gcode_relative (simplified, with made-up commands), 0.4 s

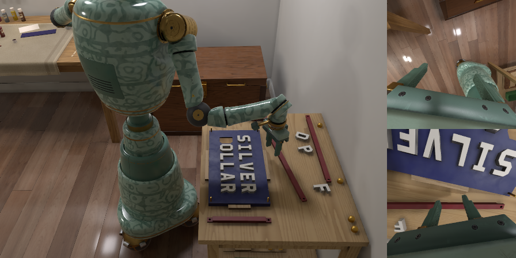R 74 -632 65, 0 1 -100, 56 83 0, 50. L 349 383 74, 0 0 -100, 0 -100 0, 110. Base. Camera -925 -943 1055, 62 43 -65, 53 -84 -5

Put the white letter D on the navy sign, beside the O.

T1 G91 G1 X58.6 Y-19.5 Z0.3 A0.1 B0.2 C-16.0 S49.8
